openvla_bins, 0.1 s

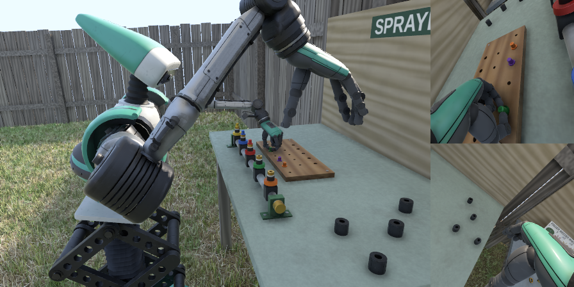R 185 -44 528, 5 95 30, 99 -9 9, 96, tips 15 -12 123, 21 106 124, 4 106 125, -13 107 122, -28 104 102. L 260 34 1363, 5 95 31, -64 -21 74, 3, tips 17 -33 106, 18 -58 108, 7 -43 74, -10 -40 66, -22 -39 59. Base. Camera 485, -5 -95 -31

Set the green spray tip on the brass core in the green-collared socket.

128 128 128 128 128 128 255 128 128 128 128 128 128 128 128 128 128 128 128 128 128 128 128 125 127 128 128 128 1 128 127 128 128 129 128 128 128 128 128 128 128 128 128 128 128 128 128
